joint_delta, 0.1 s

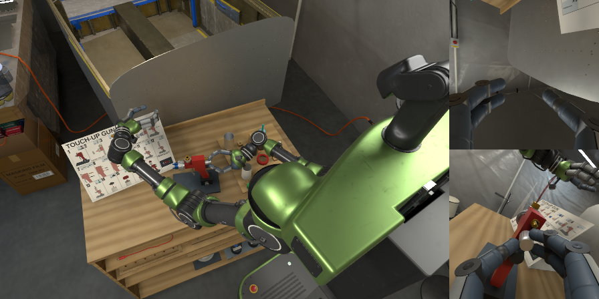R joints -16 12 80 68 -85 -25, 561 137 1049, 41 91 0, 74 -33 59, 14, tips 0 -15 145, 12 15 146, -12 16 146. L joints 23 38 70 67 -53 -154, 792 285 1248, 42 -90 -11, 91 42 -4, 51, tips 0 34 145, 12 -33 146, -12 -34 146. Torso joints 736. Base. Camera -84 457 2066, 52 -32 -79, -53 -85 -1

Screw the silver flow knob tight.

R510522421668451640486t500514493i500488495m500488495 L500500500500500500499t500500500i500500500m500500500 B500500500
